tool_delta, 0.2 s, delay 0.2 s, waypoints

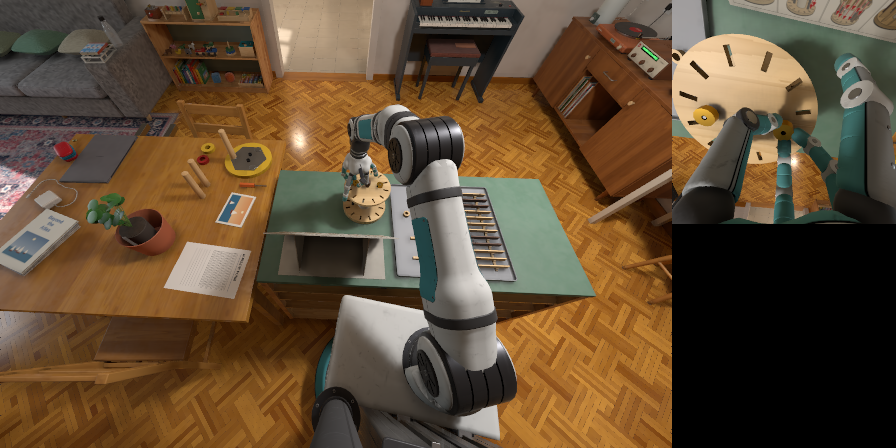R 79 758 650, 0 100 0, -69 0 72, 20, tips 0 -17 146, 89 -29 145, 10 14 146, -11 16 147, -89 -29 145. Base. Camera 935, 0 86 51, 100 0 0

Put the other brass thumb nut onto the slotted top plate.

R500500510499500501486t500510495i500500500m493493495r507490494l499500500 B500500499
